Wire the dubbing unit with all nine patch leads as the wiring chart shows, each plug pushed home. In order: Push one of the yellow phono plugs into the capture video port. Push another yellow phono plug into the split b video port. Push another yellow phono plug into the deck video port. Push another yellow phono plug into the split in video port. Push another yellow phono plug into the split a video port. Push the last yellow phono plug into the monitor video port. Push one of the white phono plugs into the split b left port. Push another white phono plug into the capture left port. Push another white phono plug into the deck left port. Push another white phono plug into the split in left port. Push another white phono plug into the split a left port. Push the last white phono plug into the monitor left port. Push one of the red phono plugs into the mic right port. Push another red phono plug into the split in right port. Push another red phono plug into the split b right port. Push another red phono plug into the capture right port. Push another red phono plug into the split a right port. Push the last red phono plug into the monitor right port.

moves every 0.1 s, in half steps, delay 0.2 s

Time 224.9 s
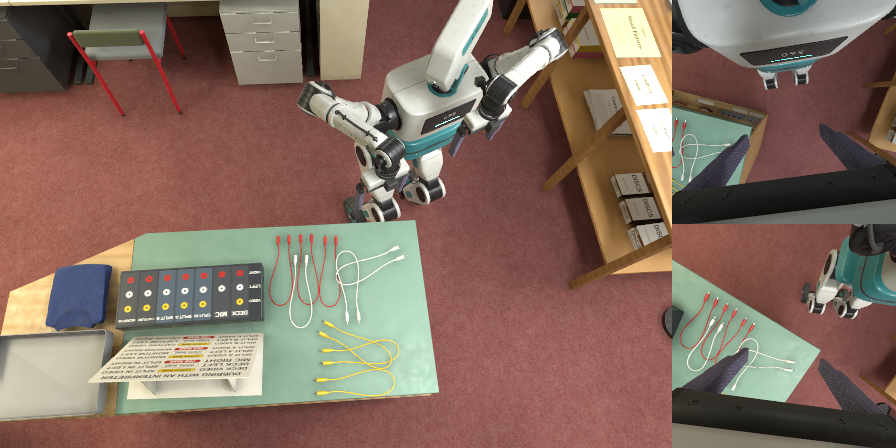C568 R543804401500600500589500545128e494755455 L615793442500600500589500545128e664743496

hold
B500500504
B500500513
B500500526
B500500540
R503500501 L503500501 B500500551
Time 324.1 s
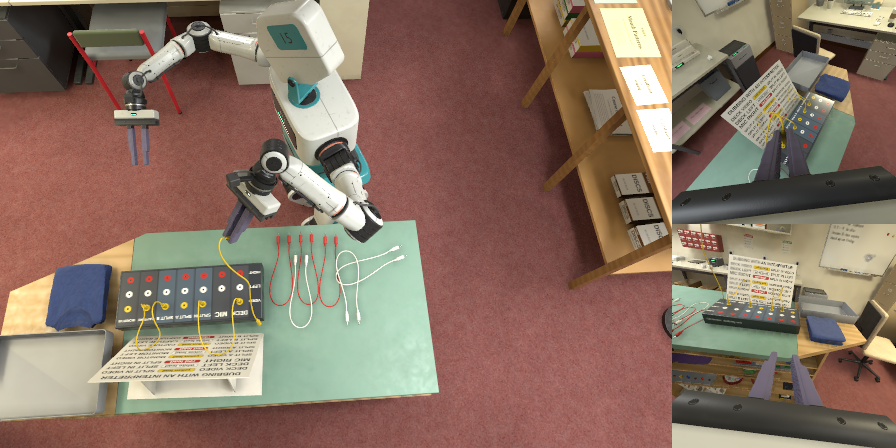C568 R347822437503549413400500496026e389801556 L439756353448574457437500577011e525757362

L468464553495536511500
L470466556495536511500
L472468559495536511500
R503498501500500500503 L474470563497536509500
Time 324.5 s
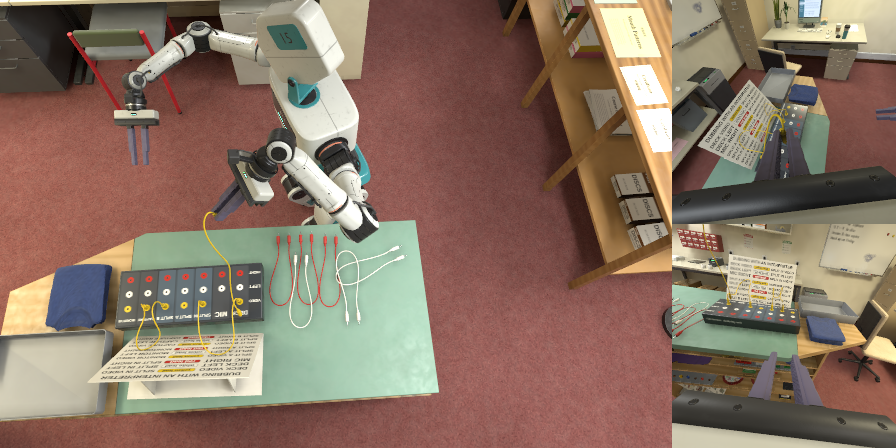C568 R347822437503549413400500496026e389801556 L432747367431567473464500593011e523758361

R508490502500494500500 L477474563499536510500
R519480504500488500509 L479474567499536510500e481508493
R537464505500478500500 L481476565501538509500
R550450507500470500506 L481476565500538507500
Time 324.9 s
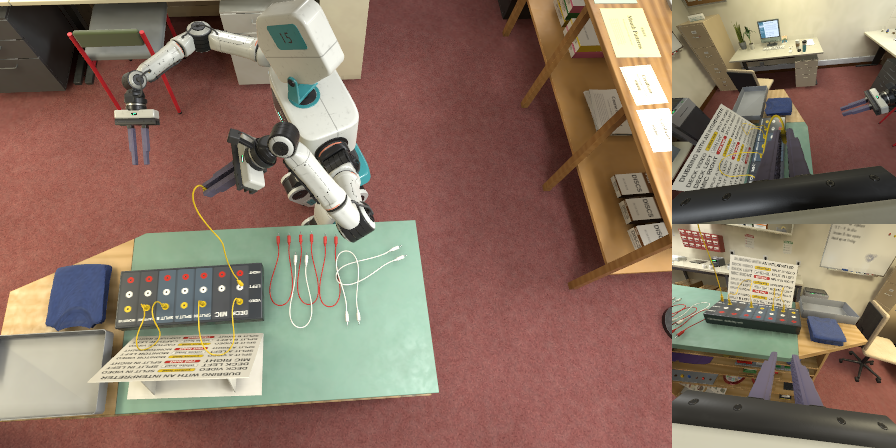C568 R349820438507549413400500492035e389801556 L426741381421561493491500600011e519758361

R557446510500466500500 L483476569501536509500
R563448511502464499503 L487476571501536509500
R571460513502464499500 L489478570502538506500
R574476514500464500500 L490480572503538505500
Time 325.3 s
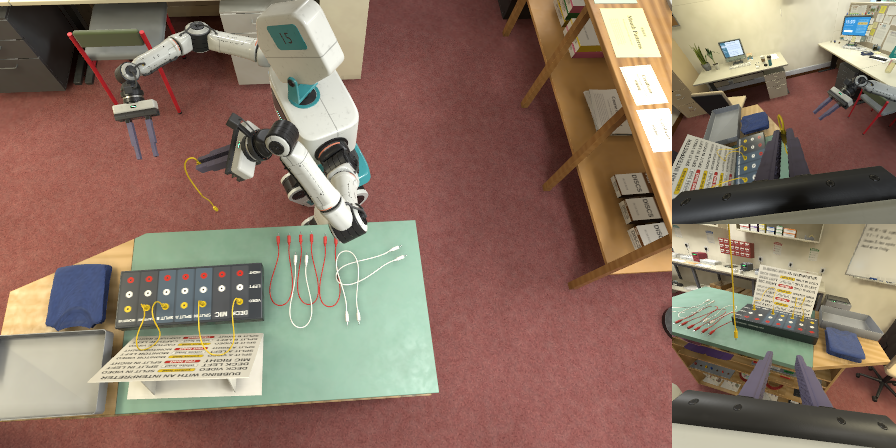C568 R361809440528549418405500468044e388797551 L423736396419557516519500598011e515758361

R567488513500470500500 L491480573502536506500
R555498511500476500500 L493480569502534506500e476492507
R539500508500484500500 L496484563502530503500
R521500503502490499500 L497490553502526503500
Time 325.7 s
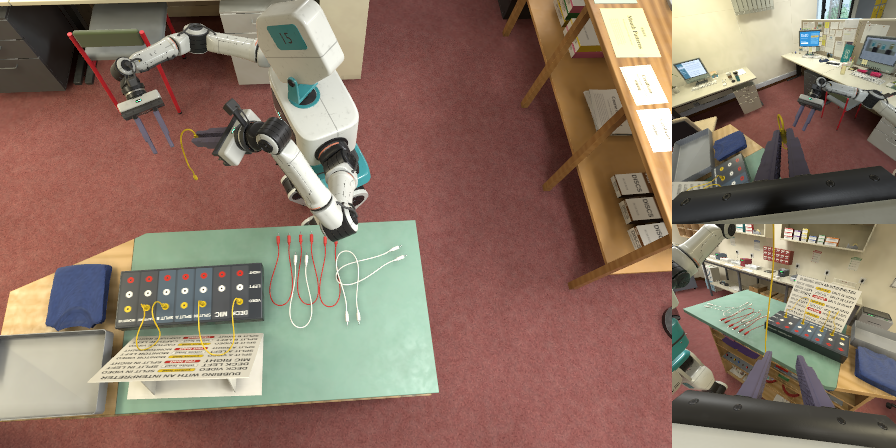C568 R375805442544550425414500449044e387797549 L421732410424554536543500590011e508756362

R508500502 L497492543502522503500
R503500501500498500500 L498494537502520503500
L498494537501518502500
L499494534503518501500
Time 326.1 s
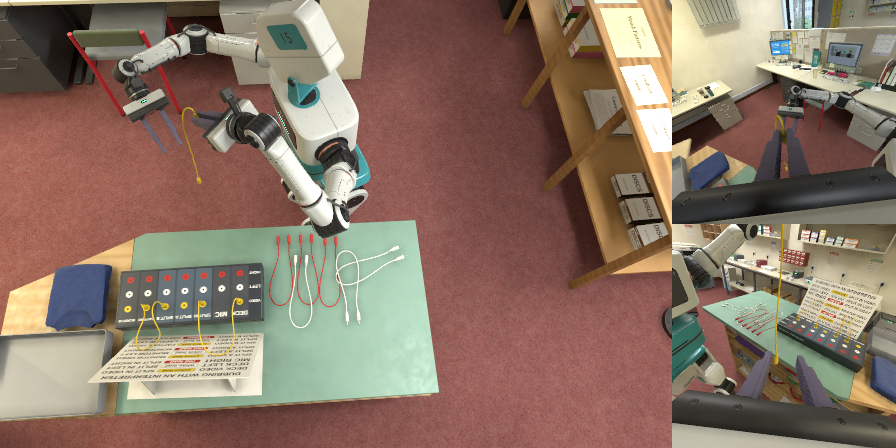C568 R379805443549550429418500443044e387797549 L420729423432551552561500579011e503756363

L498496530503516501500
R499502498 L499498524502514503500
L500496514
hold
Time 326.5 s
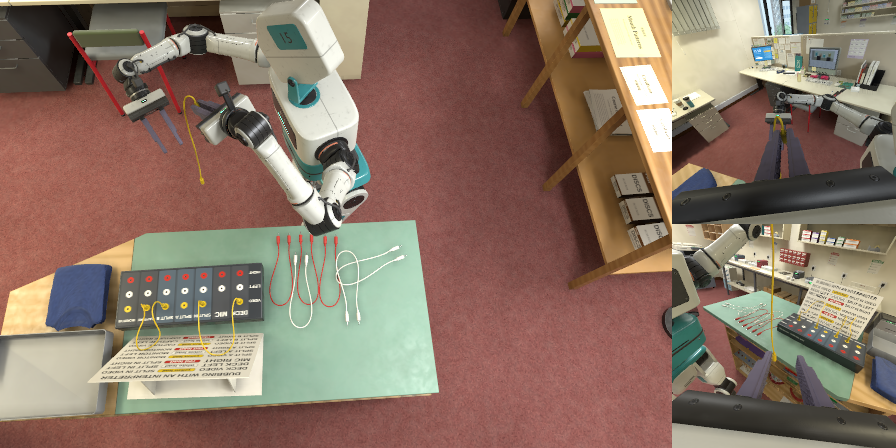C568 R379805443549550429418500443044e387797549 L420728430438550561570500571011e499756364

L500500500
hold
hold
hold
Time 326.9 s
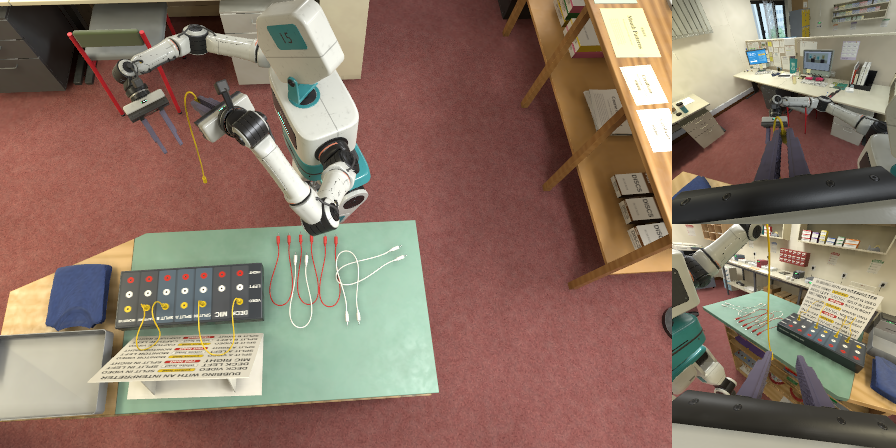C568 R379806443549550429418500443044e387797549 L420728430438549561571500571011e498756364

hold
hold
hold
hold
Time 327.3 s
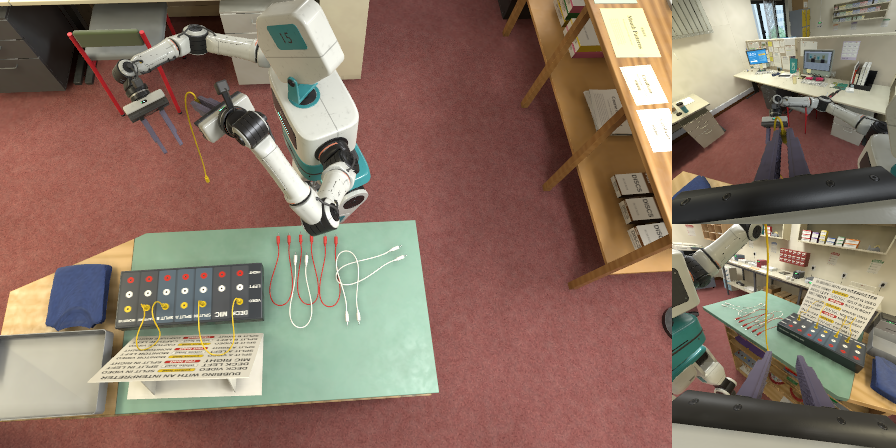C568 R379806443549550429418500443044e387797549 L420728430438549561571500571011e498756364

hold
hold
B500500499
B500500491
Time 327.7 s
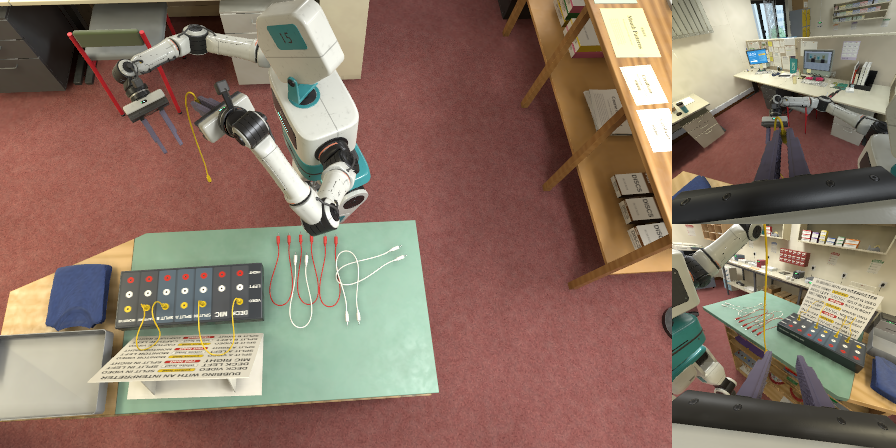C568 R379806443549550429418500443044e387797549 L420728430438549561571500571011e498756364

B500500478
R498500504 B500500463
L498500504 B500500451
B500500441
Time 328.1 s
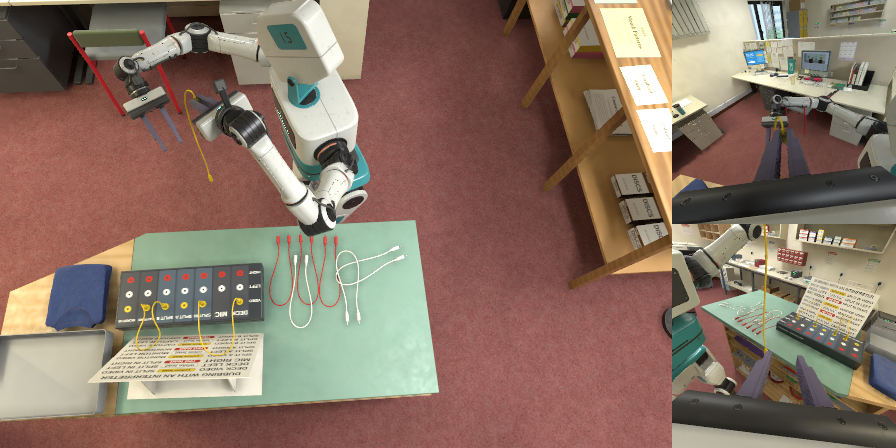C568 R377806451545550426414500448044e391797556 L417728435442549565575500566011e491756364

B500500434
B500500431
L499500503500502500500 B500500431
B500500434
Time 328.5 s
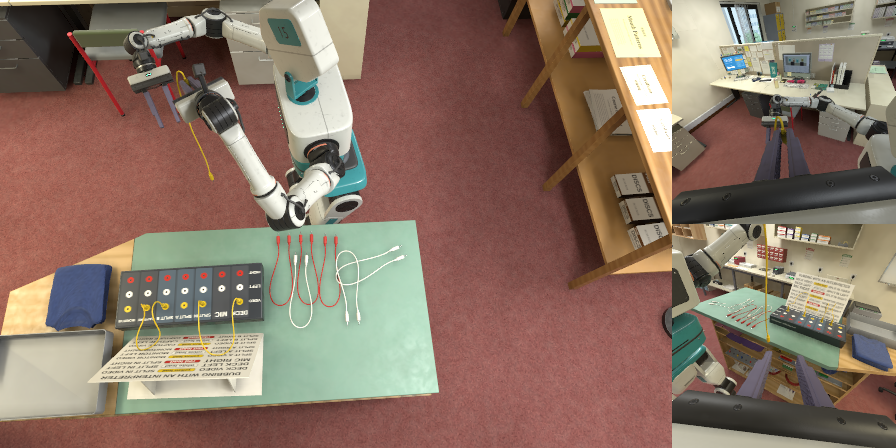C568 R372806476529550418406500467044e408797576 L408728453457549575587500550011e467755369

R500500500 L500500500500500500500 B500500439
B500500448
B500500460
L501500497 B500500474
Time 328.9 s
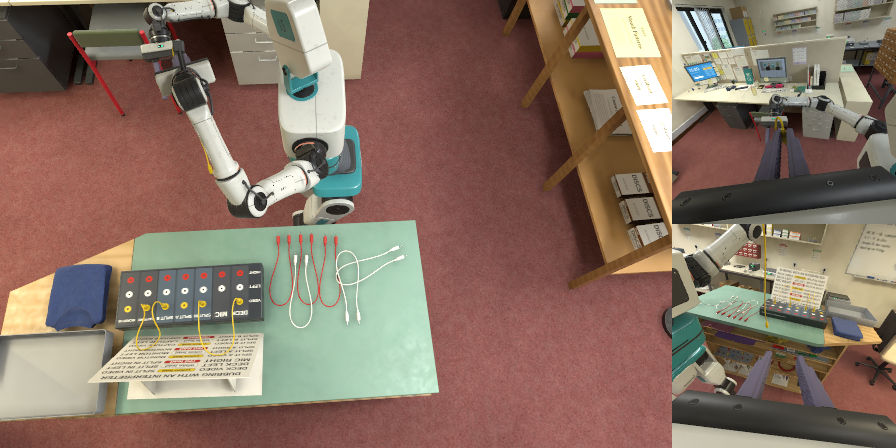C568 R373806499515550414401500483044e427797592 L404728469471550582594500534011e445755377

R501500497 B501500489
R499500496 L499498496 B505500498
B515500501
B528500501
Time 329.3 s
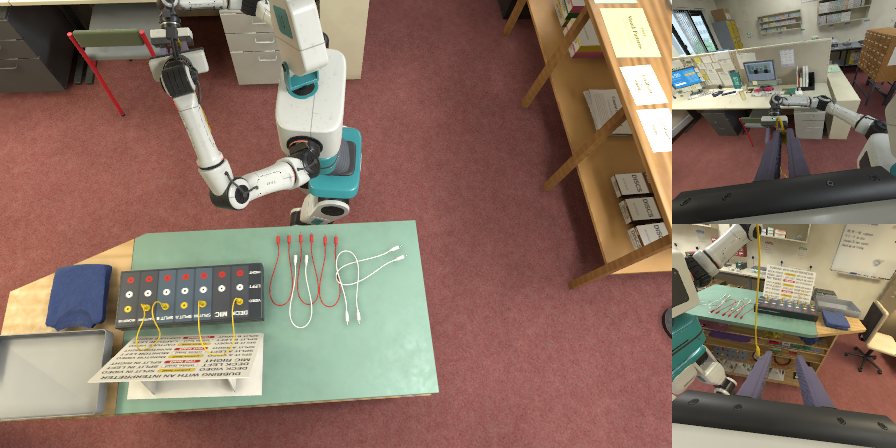C568 R373805507509550414401500490044e431797595 L403728475476550584596500527011e439755380

B540500500
B550500500
L497502499 B556500500
B560500500
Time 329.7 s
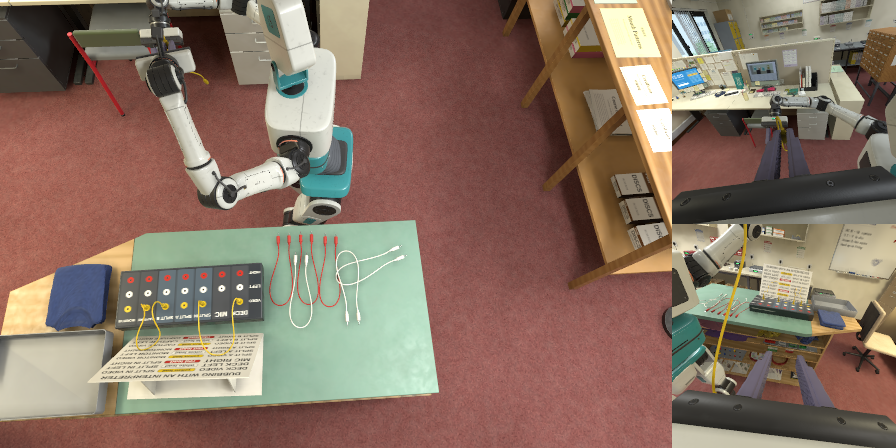C568 R360805507509550414401500490044e414797596 L390728476476550583596500528011e423755381

B561500500
B560500500
B556500500
B549500500
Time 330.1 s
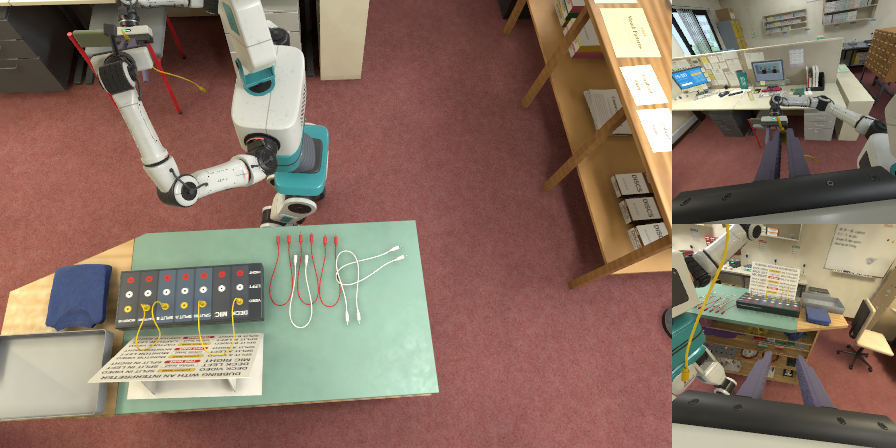C568 R329806509509550414401500489044e387797598 L359728478476550583596500528011e396756383

B540500500
B529500500
B517500500
B506500501
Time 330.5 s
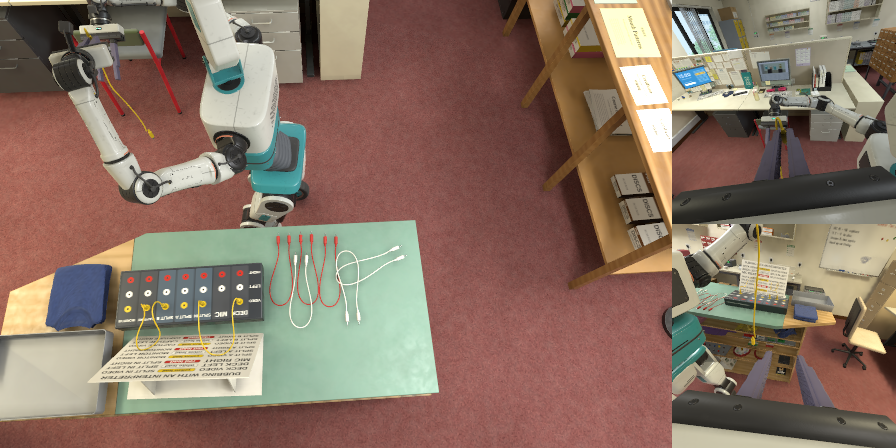C568 R310806511509550414401500489044e368797599 L340728479476550584596500527011e377756384

B500500505
B499500512
B500500519
B500500526
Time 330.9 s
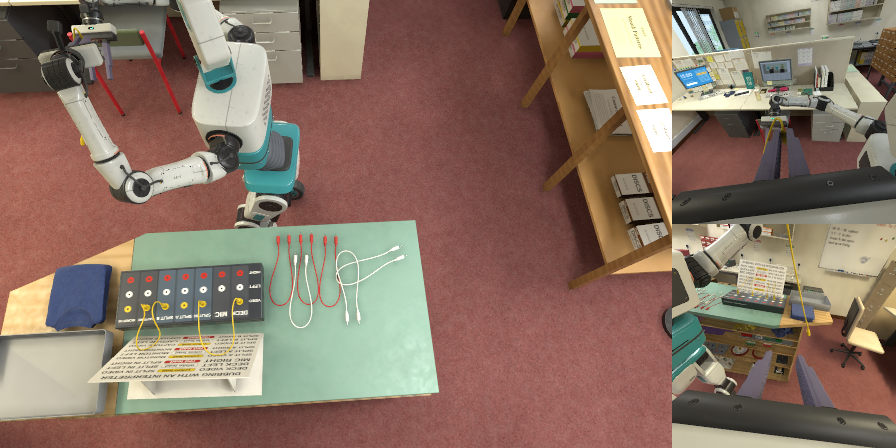C568 R309805508511550414401500488044e365797598 L340728478475550583596500529011e378756383

R499500498 B500500533
L502500499500498500500 B501500540
R501500497 B501500546
L499500498 B500500551
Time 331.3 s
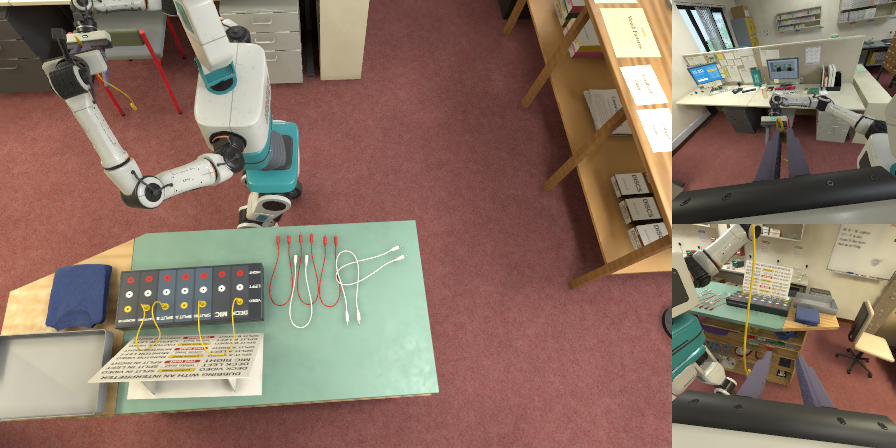C568 R308805498518550415402500479044e354797590 L341728470468550581593500537011e389756378

B500500557
B500500562
B500500566
B500500570
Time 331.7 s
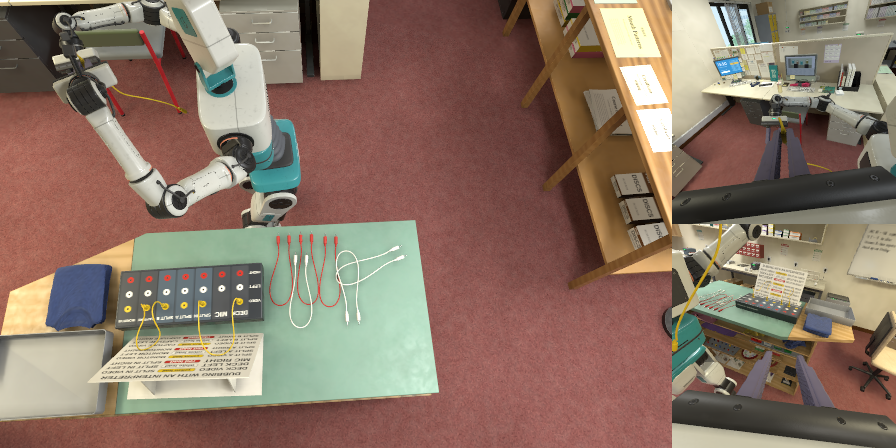C568 R308806473534550420408500461044e338797574 L346728452452550573584500555011e409755371

R502500499 L502500499 B500500574
B500500577
B500500579
B500500580
